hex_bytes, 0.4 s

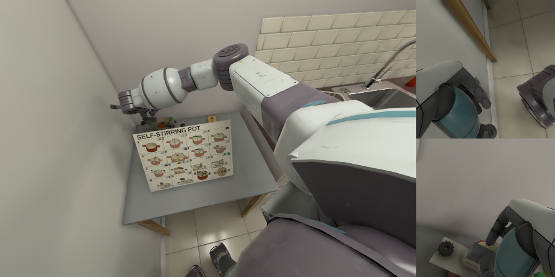R -335 597 636, 0 100 6, 15 -6 99, 13, tips 24 35 133, 26 81 135, 9 55 89. L -201 974 -176, 27 89 -36, 53 -45 -72, 30, tips 21 -33 153, 30 -83 154, 6 -83 155. Base. Head -36 51. Camera 1534, 0 78 63, 100 0 0

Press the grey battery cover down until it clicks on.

8027FD78C8327E07FFE5980080080080080080080080080D800800800800800800BFE800800800800800800800800800800800800800800
